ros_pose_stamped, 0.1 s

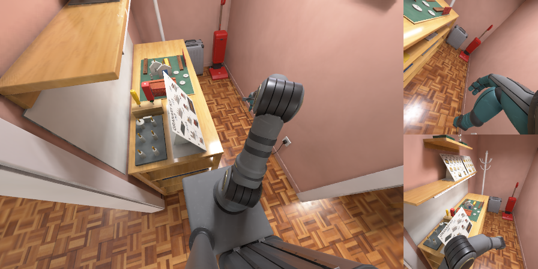R 484 -281 132, -1 0 -100, 91 -42 0, 59, tips 12 3 104, 18 75 105, 3 75 105. Base. Head -15 58. Camera 6 140 715, 51 -14 -85, -26 -97 0
pose: {position: {x: 0.4842, y: -0.2814, z: 0.1317}, orientation: {x: -0.842, y: -0.539, z: 0.002, w: 0.002}}
gripper: {position: 0.0593}
thumb: {thumb_x: 0.0122, thumb_y: 0.0032, thumb_z: 0.1045}
index: {index_x: 0.0179, index_y: 0.0750, index_z: 0.1054}
middle: {middle_x: 0.0034, middle_y: 0.0752, middle_z: 0.1054}
base: {forward: 0.0000, left: 0.0000, turn_left: 0.000}
head: {pan: -0.261, tilt: 1.011}

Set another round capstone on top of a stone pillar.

pose: {position: {x: 0.4842, y: -0.2803, z: 0.1320}, orientation: {x: -0.842, y: -0.539, z: 0.002, w: 0.002}}
gripper: {position: 0.0595}
thumb: {thumb_x: 0.0122, thumb_y: 0.0030, thumb_z: 0.1044}
index: {index_x: 0.0179, index_y: 0.0752, index_z: 0.1054}
middle: {middle_x: 0.0034, middle_y: 0.0747, middle_z: 0.1054}
base: {forward: 0.0000, left: -0.0049, turn_left: 0.009}
